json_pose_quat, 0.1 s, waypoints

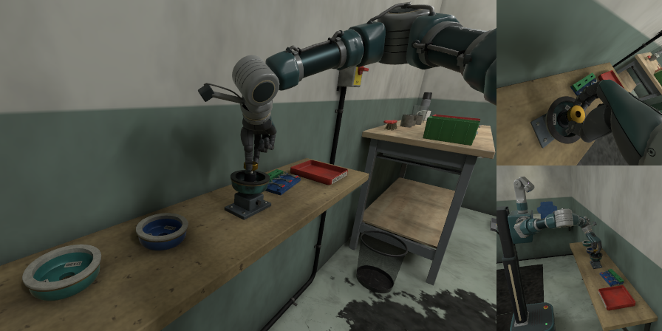R 565 -201 974, 0 -1 -100, 55 -83 1, 26, tips 16 26 124, 23 67 125, 5 67 124, -10 40 61, -21 40 55. Base. Camera 166 260 1165, 63 -71 -31, -74 -67 5
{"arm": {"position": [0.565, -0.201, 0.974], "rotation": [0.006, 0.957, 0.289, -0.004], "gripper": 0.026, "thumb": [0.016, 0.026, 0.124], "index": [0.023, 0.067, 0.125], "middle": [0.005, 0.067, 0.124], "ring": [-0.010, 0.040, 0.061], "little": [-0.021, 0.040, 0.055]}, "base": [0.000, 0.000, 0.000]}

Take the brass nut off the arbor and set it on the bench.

{"arm": {"position": [0.567, -0.202, 0.972], "rotation": [0.000, 0.775, 0.632, -0.004], "gripper": 0.013, "thumb": [0.015, 0.035, 0.122], "index": [0.023, 0.064, 0.124], "middle": [0.006, 0.065, 0.124], "ring": [-0.010, 0.041, 0.058], "little": [-0.021, 0.041, 0.052]}, "base": [0.000, 0.000, -0.001]}
